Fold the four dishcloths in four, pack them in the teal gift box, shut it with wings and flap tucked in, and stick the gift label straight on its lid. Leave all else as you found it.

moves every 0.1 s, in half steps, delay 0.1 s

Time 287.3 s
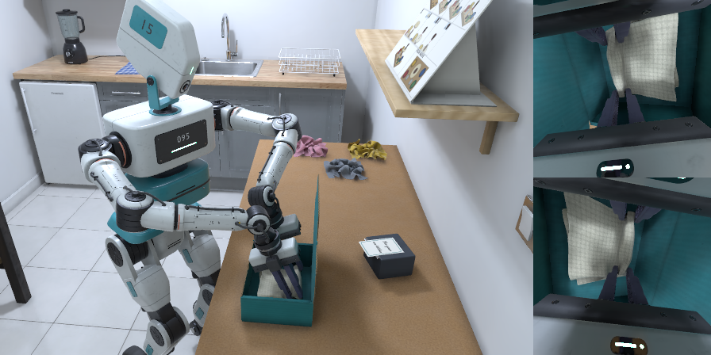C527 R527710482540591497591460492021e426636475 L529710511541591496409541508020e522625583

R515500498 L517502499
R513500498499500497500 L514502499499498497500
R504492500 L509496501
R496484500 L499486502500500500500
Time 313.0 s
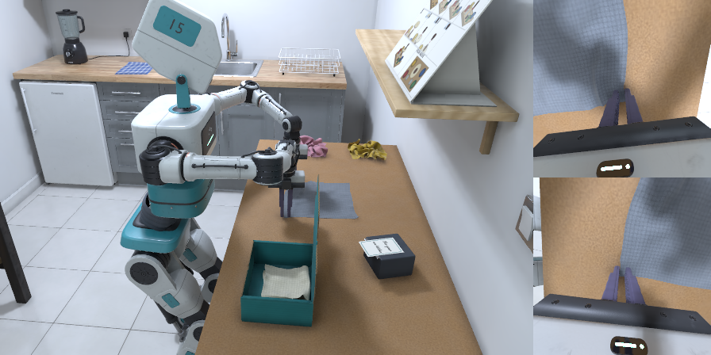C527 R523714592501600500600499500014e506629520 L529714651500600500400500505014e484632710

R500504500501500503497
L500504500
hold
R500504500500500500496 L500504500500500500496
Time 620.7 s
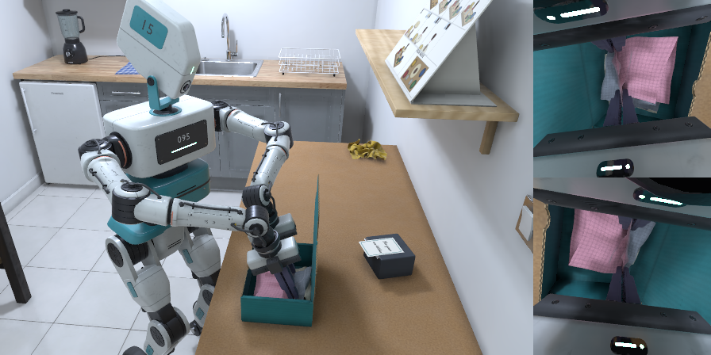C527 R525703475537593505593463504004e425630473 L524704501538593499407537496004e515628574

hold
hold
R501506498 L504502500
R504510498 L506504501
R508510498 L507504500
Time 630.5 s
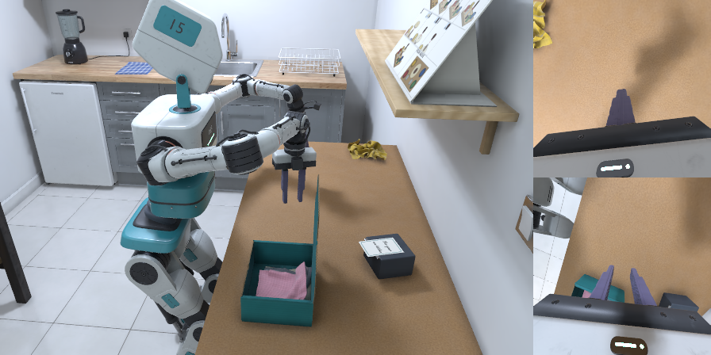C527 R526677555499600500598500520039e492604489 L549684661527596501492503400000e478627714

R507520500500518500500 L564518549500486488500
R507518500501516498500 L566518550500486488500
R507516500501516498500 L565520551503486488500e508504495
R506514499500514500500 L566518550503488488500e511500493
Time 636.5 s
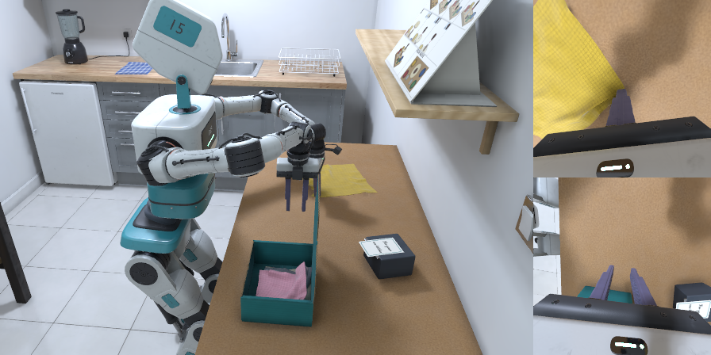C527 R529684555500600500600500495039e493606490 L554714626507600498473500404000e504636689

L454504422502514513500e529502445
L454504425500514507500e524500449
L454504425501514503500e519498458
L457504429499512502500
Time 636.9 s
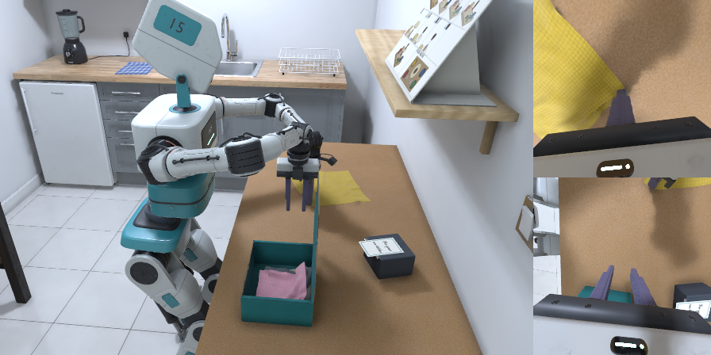C527 R529684555500600500600500495039e493606490 L544714610500600500463501407000e510636678

L457504432499512502500
L462504437497512501500
L466504441497512501500
L472504450499510502500
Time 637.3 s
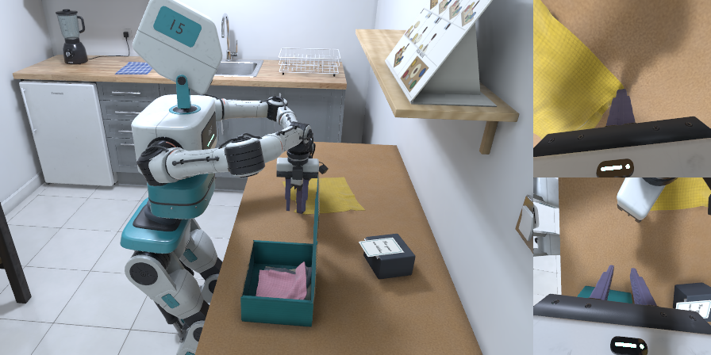C527 R529684555500600500600500495039e493606490 L536714596500600500455500411000e514637668

L477504460499506502500
L482504472499504502500
L488504481
L495504490498502499500
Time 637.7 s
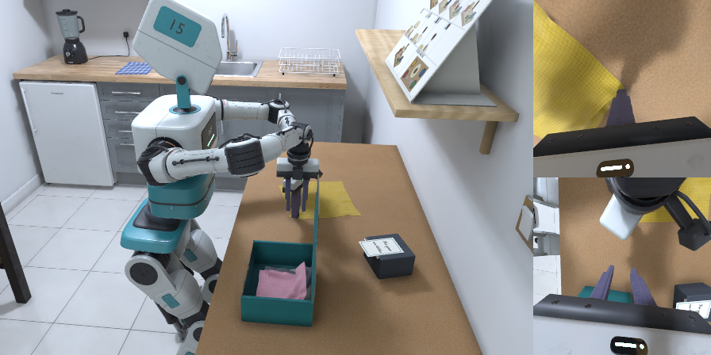C527 R529684555500600500600500495039e493606490 L531714589500600501451501413000e515637662

hold
L499504497499500502500
hold
hold
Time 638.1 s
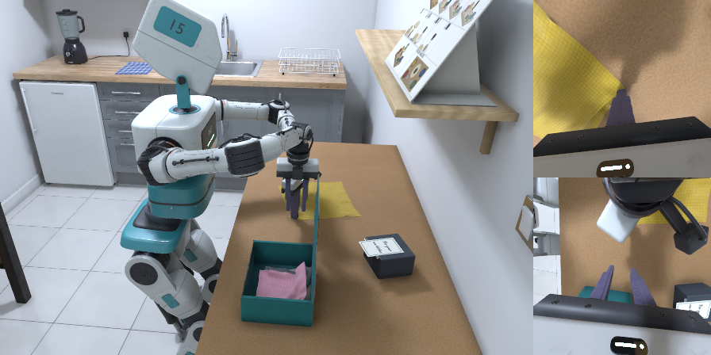C527 R529684555500600500600500495039e493606490 L531714588500600500450500413000e516638661

R501502506 L500492500500500500510
R501506510 L500482500500500500508
R499508513500498500500 L501474503
R500508516500496500500 L500470507497500501511
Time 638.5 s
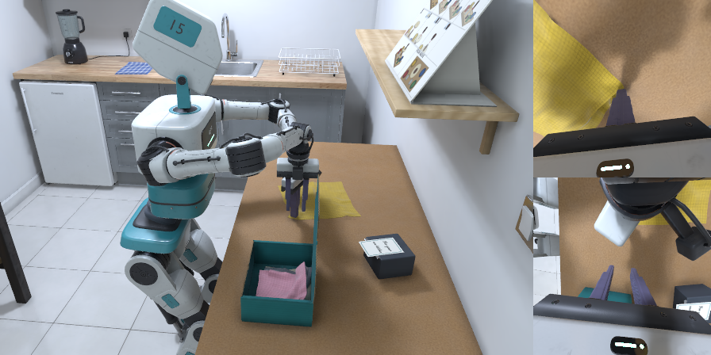C527 R529685556500600500600500495039e493607490 L530711588500600501450501413000e516637661

R499510521500496500500 L500472516498504499500
R498512522500496500500 L497476524500508500510
R500512523500496500500 L494476536500516500500e492482533
R499512525500496500500 L491476549500522500512e486482550
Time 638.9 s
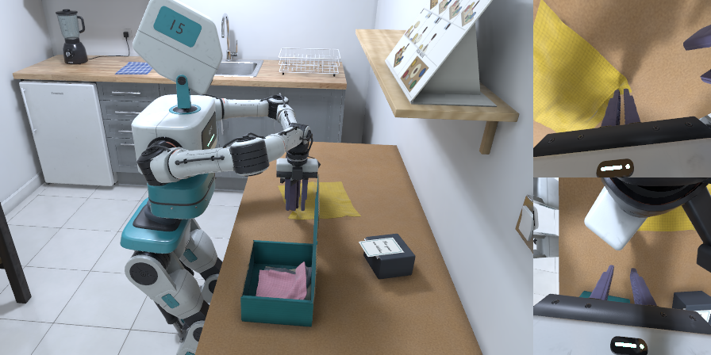C527 R529687561500600500600500498039e495608494 L530705592500600500446500416016e515634665

R499514528500496500500 L488478561500526500500e481484558
R498516529500494500500 L487480567502530501504e477490561
R498516529500494500500 L488482570502532501500e472490560
R498516529500494500500 L486486569502532501505e469492563
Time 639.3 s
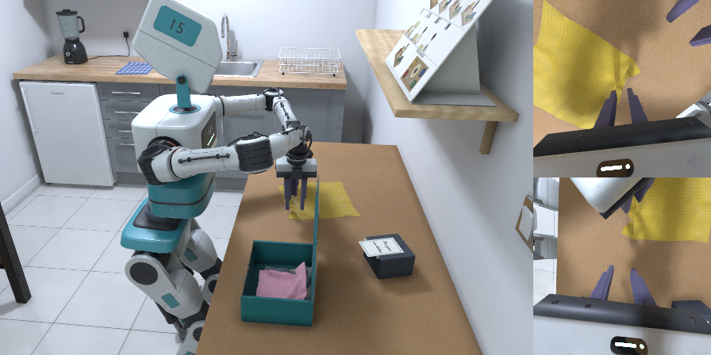C527 R529690567500600500600500502039e498609499 L527700606500600500430500429025e511631677

R498514529 L486490564500530500500e466496559
R498514529501496498500 L487494560500526500500e467498550
R498516529501494498500 L487498555502524501500e468496544
R499516528500494500500e508504529 L488502551502524501503
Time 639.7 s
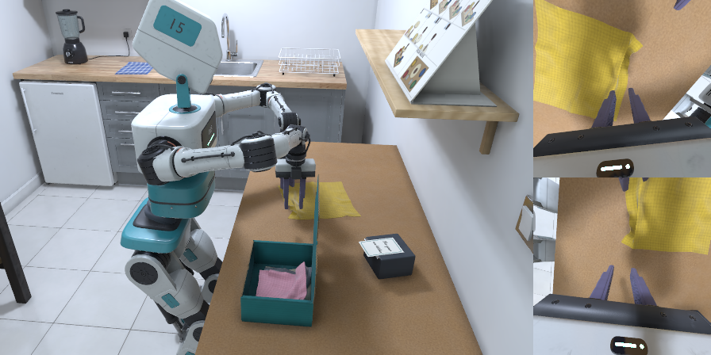C527 R528693573500600500600500506039e501610504 L524698620501600500416500446030e503630691

R499514528500494500500 L486504550501522503500
R499512528 L485504552501522503500
R499514525500496500500 L485506552500524500500
R499512525500496500500 L488506551501522498504
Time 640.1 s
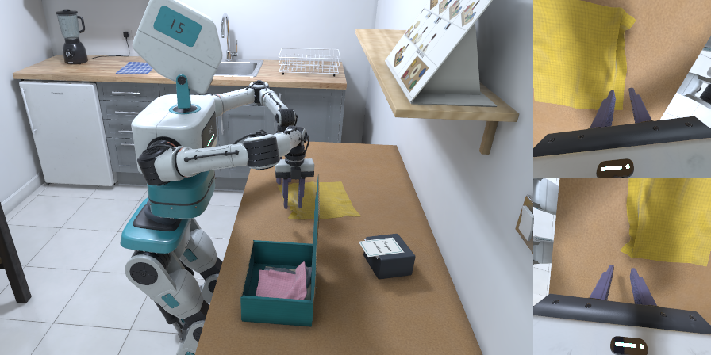C527 R528697579500600500600500509039e502612510 L521699631500600500408500462033e495630700

R498512522500496500500 L487506548500520500500
R499510521500496500500 L486506545502520501500
R500510516 L488506539502518501500
R501508514501498498500 L489506533500514500503
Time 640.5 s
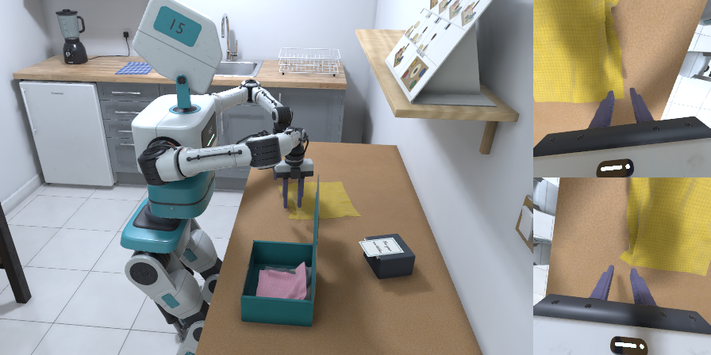C527 R528699584500600500599500513039e504614515 L518701641500600500403500477037e486630708

R500506512501498498500 L493504524500510500500
R499504509500498500500 L495504516500508500500
L496502510
hold
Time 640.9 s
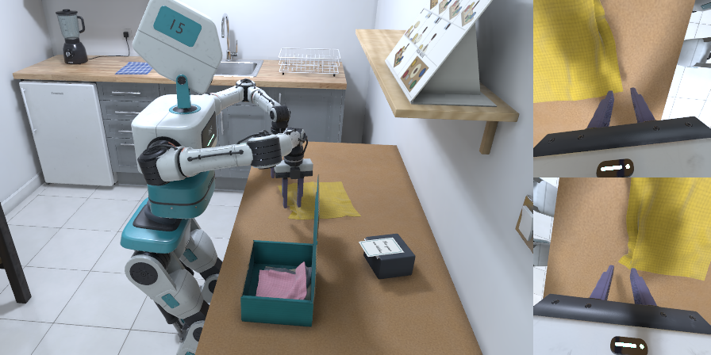C527 R528700587500600500599500514039e504615517 L517702646500600500401500484040e481631712

hold
hold
R502504501500508500500 L503504499
R501508503500516500500 L506506499
R501512506500522500500 L507510500500498500500
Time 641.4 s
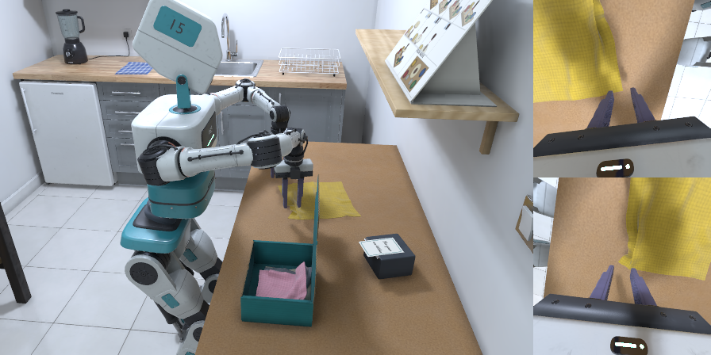C527 R528700587500600500599500512039e504615517 L517702646500600500401500484040e480631712

R501514506500526500500 L507512500
R503514507500528500500e501500510 L506514499500498500500
R503516507500530500500e502500513 L506514499
R502516508500530500500e501502510 L507514500500498500500
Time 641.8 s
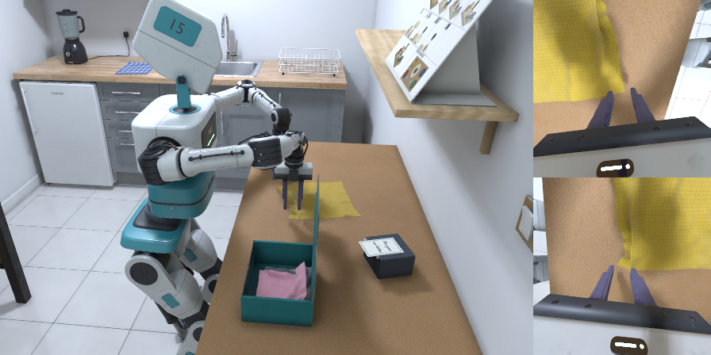C527 R528703588500600500600500493039e505616519 L518704646500600500401500483040e481632712

R501518506500528500500 L507516500
R501518506500524500500 L504516500500498500500
R501518506500520500500 L504516500
R501516503500514500500 L504514500
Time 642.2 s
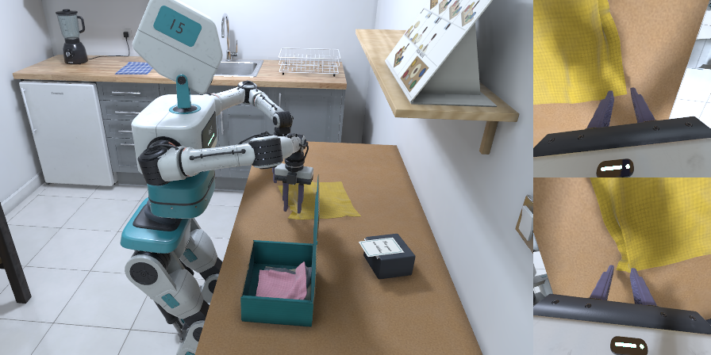C527 R529707589500600500596500472039e505617522 L519708646500600500402500482040e482633711

R500516500500510500500 L503514499
R500516500 L500514500
R499514502 L500514500
R499514502 L500514500
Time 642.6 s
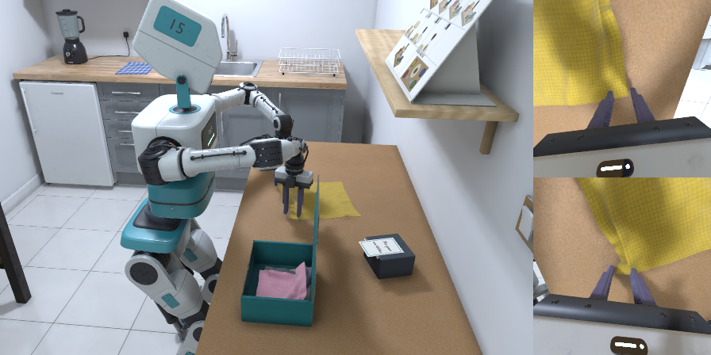C527 R529711589500600500593500464039e505619522 L520711646500600500402500481040e482634711

R500514500 L500514500
R500512500 L500512500
R500508500 L500508500
hold
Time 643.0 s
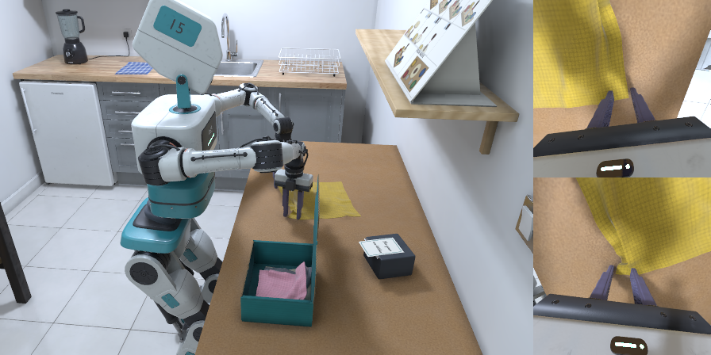C527 R529714590500600500593500464039e506621523 L520714646500600500402500481040e483635710

R501506498500500500500
R501506498500500500497 L500504500500500500497
hold
hold
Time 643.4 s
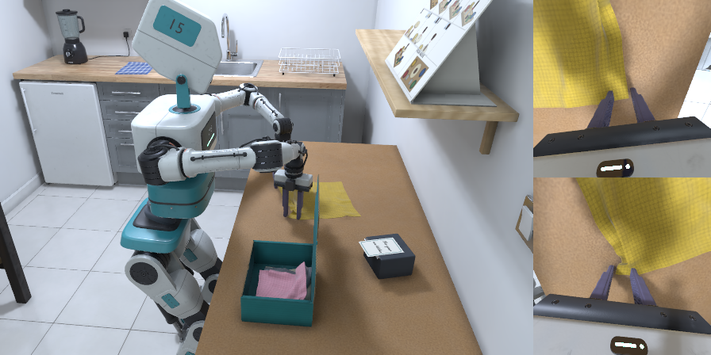C527 R529714590500600500593500464039e506621523 L520714646501600500402501481040e483635710

R500506500499500502495 L500504500499500502494
L498504499
L498504499501500503497
hold
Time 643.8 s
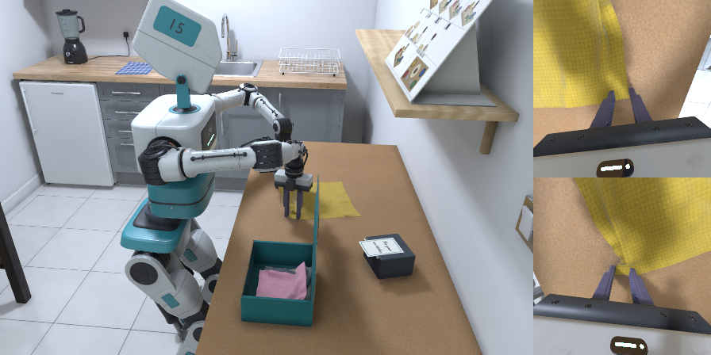C527 R529714590501600500593499464034e506621523 L520714646501600500402501481034e483635711

hold
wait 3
L497504501499500502503
hold
hold
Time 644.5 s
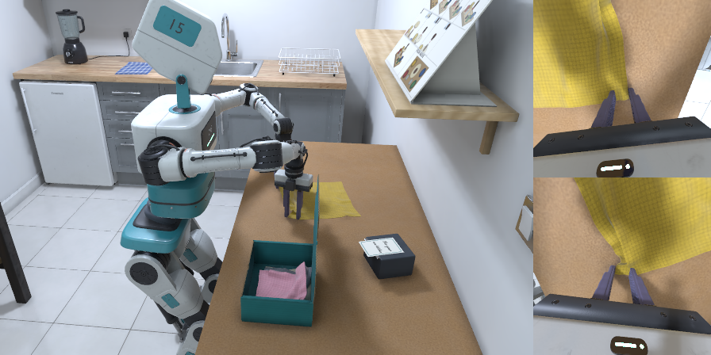C527 R529714590501600500593499464034e506621523 L520714646500600500402500481031e483635710

hold
hold
L498504499500500500497
hold
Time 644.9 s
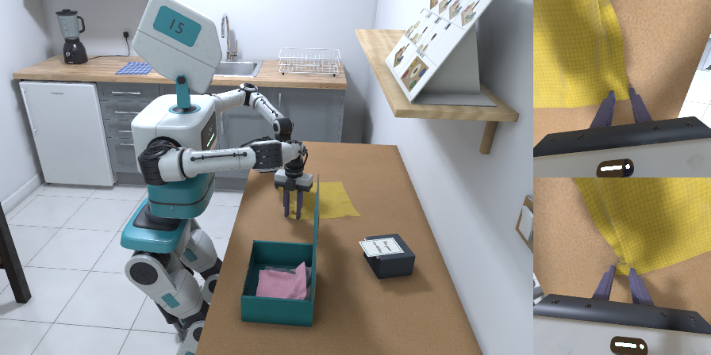C527 R529714590501600500593499464034e506621523 L520714646500600500402500481034e483635710

hold
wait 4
L497504501499500502503
hold
hold
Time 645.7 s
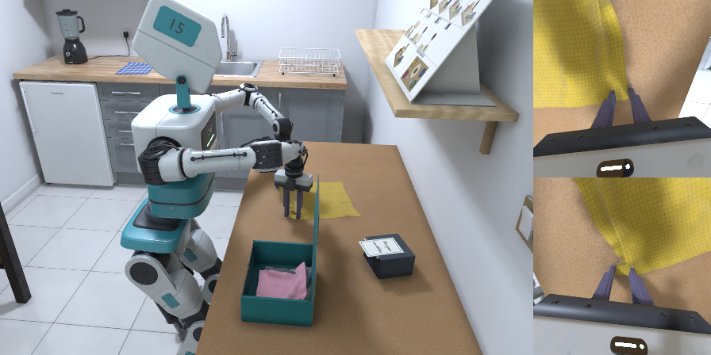C527 R529714590501600500593499464034e506621523 L520714646501600500402501481031e483635710

hold
hold
L500504500501500503497
hold
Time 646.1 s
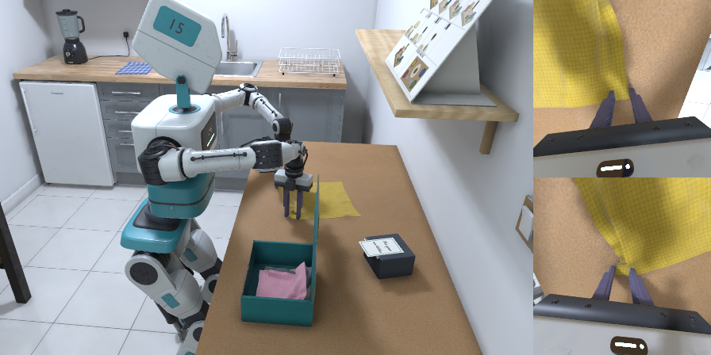C527 R529714590501600500593499464034e506621523 L520714646501600500402501481034e482635711

hold
L499504502500500500496
hold
L497504501499500502503
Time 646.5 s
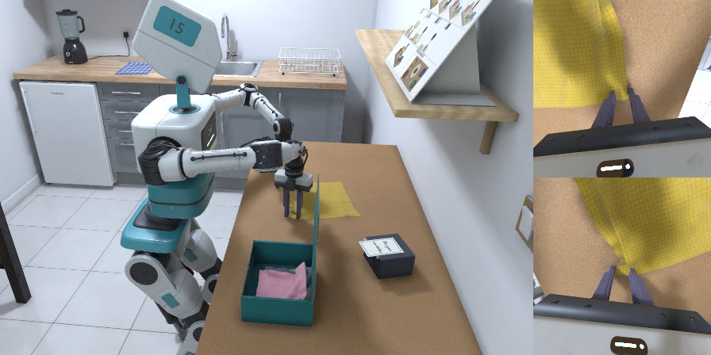C527 R529714590501600500593499464034e506621523 L520714646501600500402501481030e483635710

hold
hold
hold
hold
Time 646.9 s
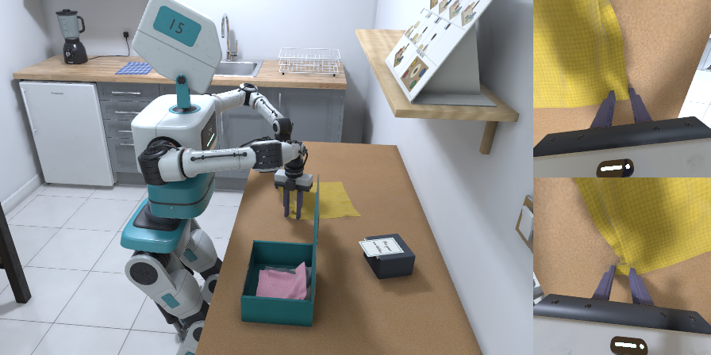C527 R529714590501600500593499464034e506621523 L520714646501600500402501481033e483635710

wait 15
R499506502502500501496 L499504502499500502497
hold
hold
hold
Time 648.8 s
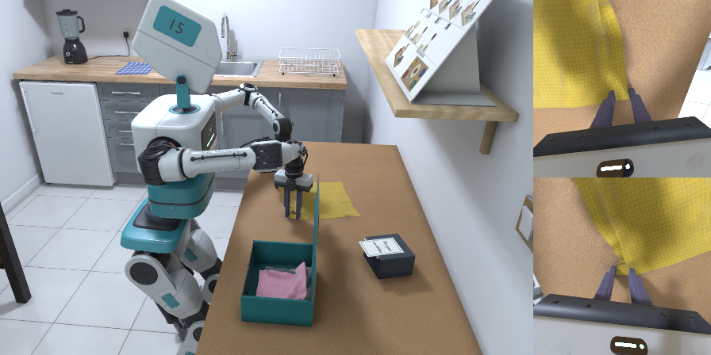C527 R529714590501600500593499464030e506621523 L520714646501600500402500481030e482635711

R497506501499500502497 L497504501502500501496
hold
R496506500501498503497
hold
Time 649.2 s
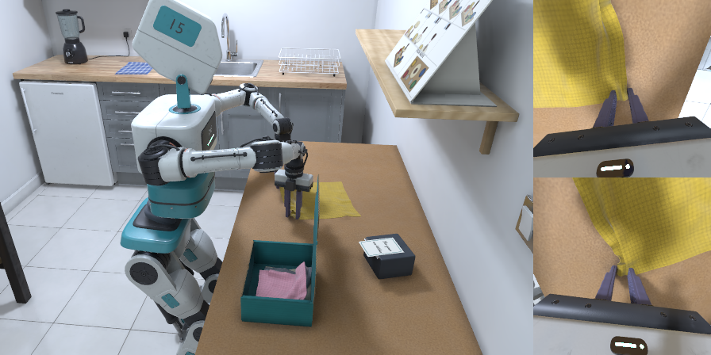C527 R529714590501600500593499464025e506621523 L520714646501600500402501481027e483635710

hold
R496506500499500502497 L497504501499500502497
hold
hold
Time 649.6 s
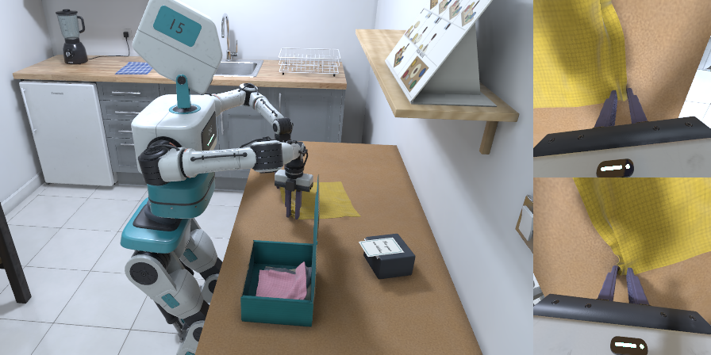C527 R529714590501600500593499464023e506621523 L520714646501600500402501481024e483635710

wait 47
R496506500501500503497 L497504501501498503496
hold
hold
hold
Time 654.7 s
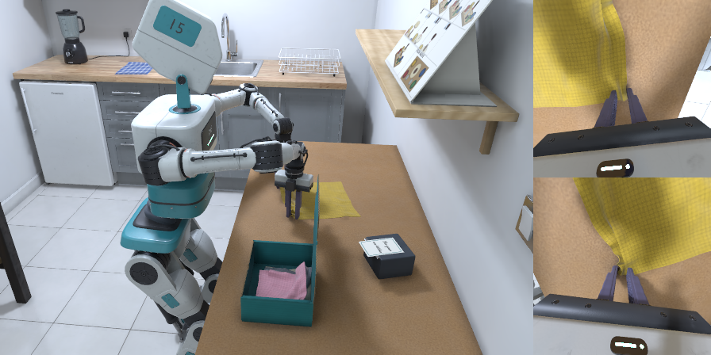C527 R529714590501600501593499464020e506621522 L520714646501600500402501481024e483635710

hold
hold
R496506500499500502497 L497504501499500502497
hold
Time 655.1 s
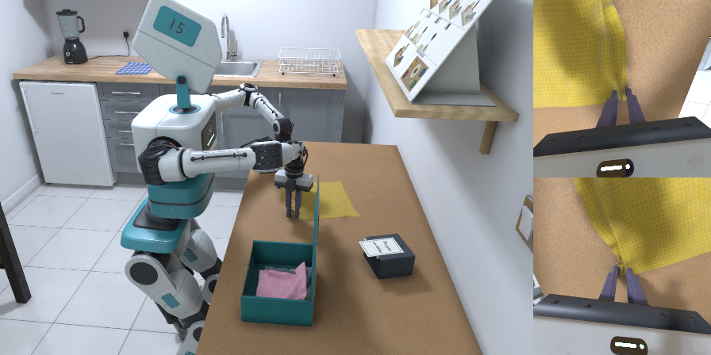C527 R529714590501600501593499464017e506621522 L520714646501600500402501481017e483635710

L497504501499500502497
hold
hold
R496506500499500502496 L497504501502500501497
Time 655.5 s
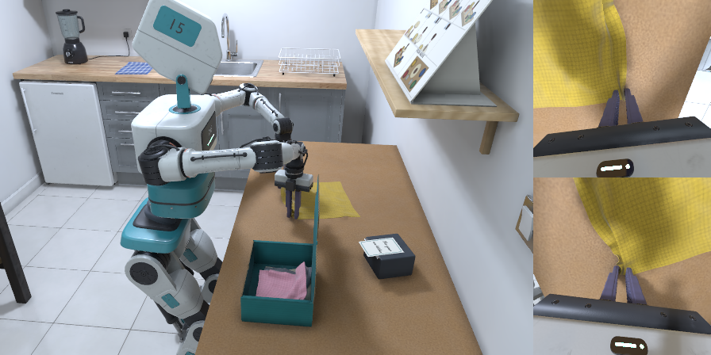C527 R529714590501600500593499464017e506621522 L520714646501600500402501481014e482635711

hold
hold
hold
R496506500501498503497 L496504500499500502497
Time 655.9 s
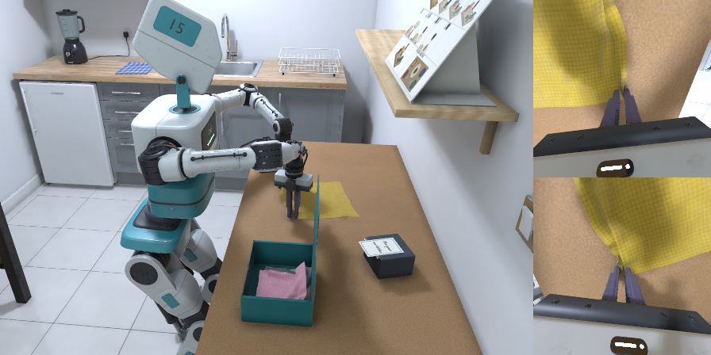C527 R529714590501600500593499464014e506621523 L520714646501600500402501481012e483635710

R496506500501498503506
R496506500499500502500
hold
R496506500499500502504 L497504501501500503497
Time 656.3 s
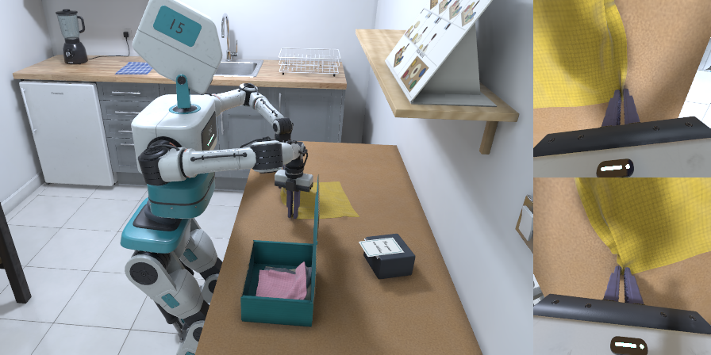C527 R529714590501600500593499464011e506621522 L520714646501600500402501481008e483635710

hold
R497504501501500503490 L498504499499500502505
hold
R498504499499500502500 L497504501500500500495
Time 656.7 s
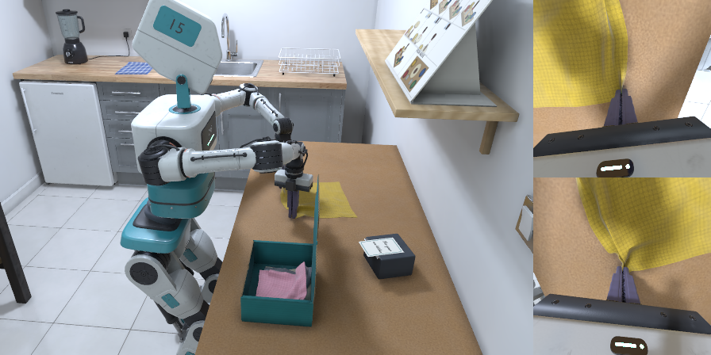C527 R529714590501600501593500464003e506621522 L520714646500600500402500481003e483635710

hold
hold
hold
hold
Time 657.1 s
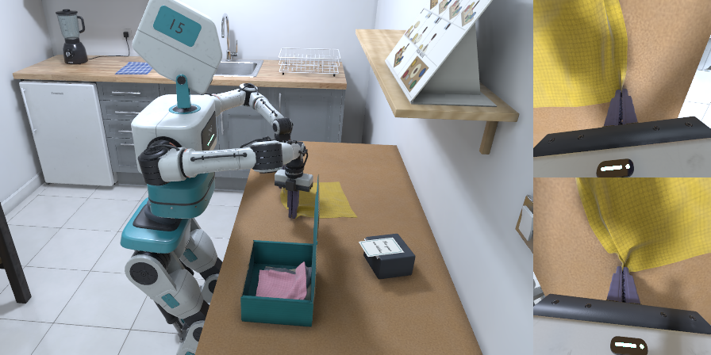C527 R529714590501600500593500464003e506621523 L520714646501600500402501481002e483635710

hold
L500502500
hold
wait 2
R499494497499490502500 L500494500499506502500
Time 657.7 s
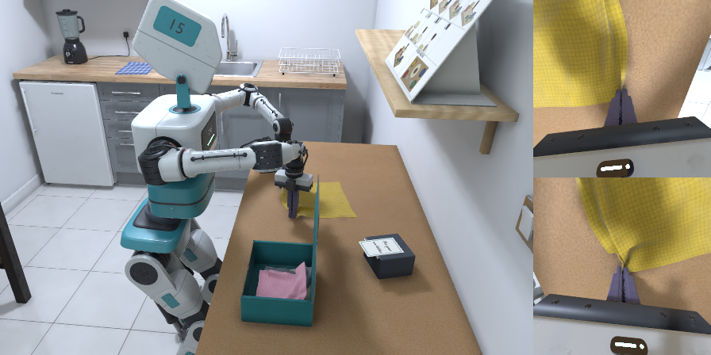C527 R529714590501600500593500464003e506621523 L520714646500600500402501481002e483635710

R498484496499482502500 L502482501499510502500
R500472496500480500500e497480493 L503470499
R499464494500480500500 L504464498500504500500
R499460494500480500500 L504460498
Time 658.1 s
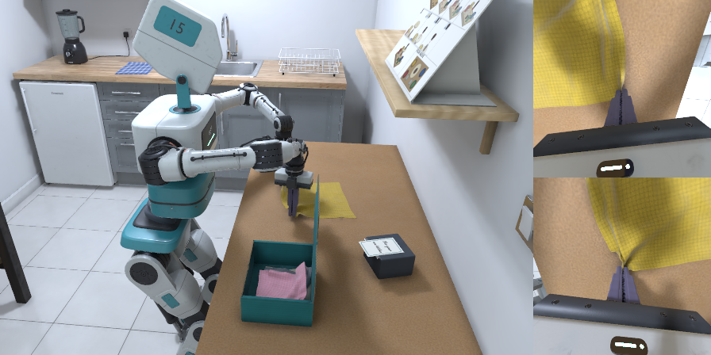C527 R529710589500600500597500474003e505619522 L520710646500600500401500485002e483634711

R497458493500480500500 L504458498500502500500e503480499
R495454492500480500500 L499454497500504500500
R491450492499480502500 L496452495500504500500
R485446491499482502500 L493446496502504501500
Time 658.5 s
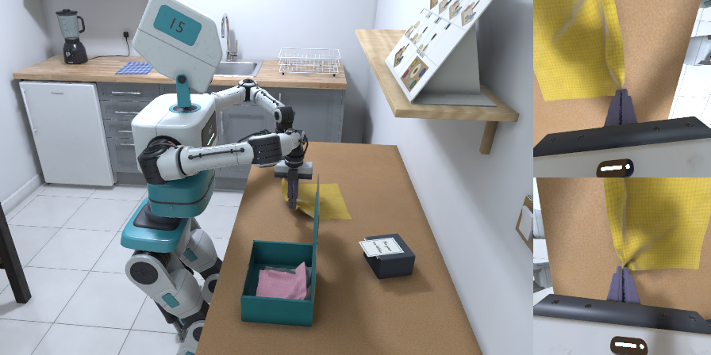C527 R528701588501600500599499489003e504614519 L521701645500600500401500488002e483630710

R480442490500482500500 L490442496502506501500
R475438487500482500500e485464479 L487438494500506500500
R471436487499484502500e484460481 L484436492500506500500e499476497
R468434487 L479434492500506500500
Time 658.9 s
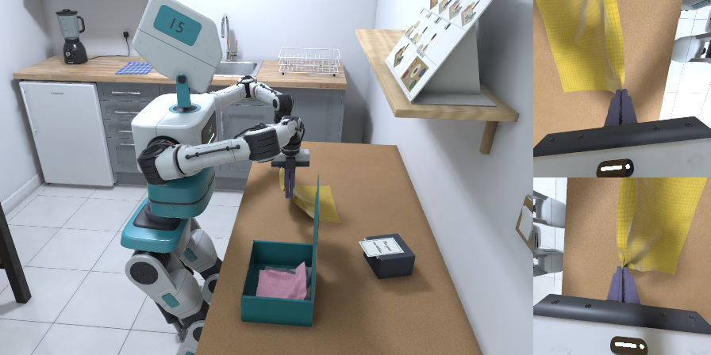C527 R524688585500600500600500503003e502607514 L519688644500600500400500491002e483627710

R468434487500502500500 L480434490500506500500
R466438486500506500500 L477438491501506503500
R466440486499506502500 L477440491501506503500
R466446486499506502500e480468483 L477446491500506500500
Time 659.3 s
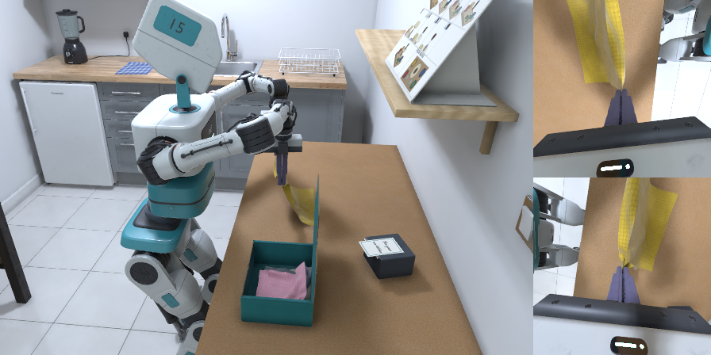C527 R517674582501600500600499504003e498600510 L514674642500600500400500496002e484621709

R467450485499506502500e478468482 L477452491500504500500
R466454486e480472483 L478456489500504500500
R464458485500504500500 L477458488500506500500
R463458484500506500500 L472458488502506501500
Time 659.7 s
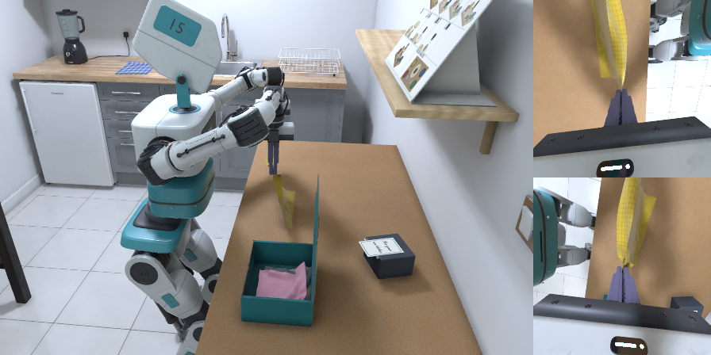C527 R510662579500600500600500501003e494593506 L509662640501600500400501499002e484617708

R459458482499506502500 L469458486501506503500
R458460481499506502500 L468460483
R458464481 L468462483500504500500e503470488
R458464481499504502500 L469466486500506500500
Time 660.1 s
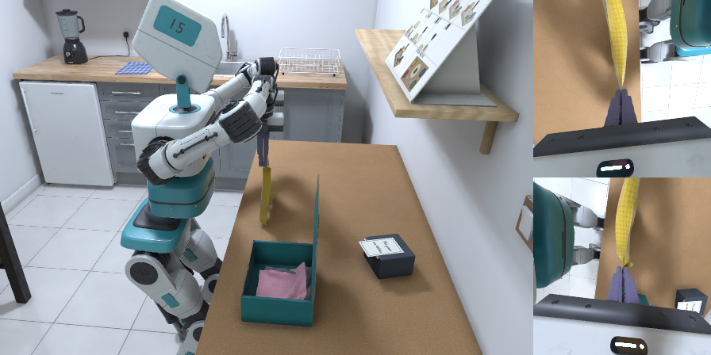C527 R501653576500600500600500496003e489588501 L503653637500600500400500503002e486612705

R458466484499506502500 L469468486500506500500
R464472485e476480485 L472472488
R469478486500502500500 L477476488502504501500
R476484490500502500500 L482484491
